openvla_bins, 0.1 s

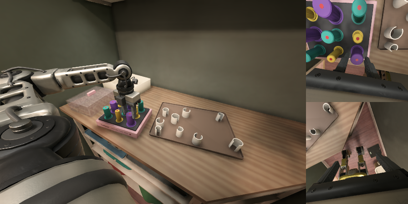R 283 123 110, 0 83 56, 72 39 -58, 110. L -112 56 490, 0 83 56, 85 30 -43, 45. Base. Head 44 34. Camera 433, 0 -83 -56

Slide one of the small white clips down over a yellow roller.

128 128 128 128 128 128 255 135 116 121 130 129 127 105 128 128 128 128 128
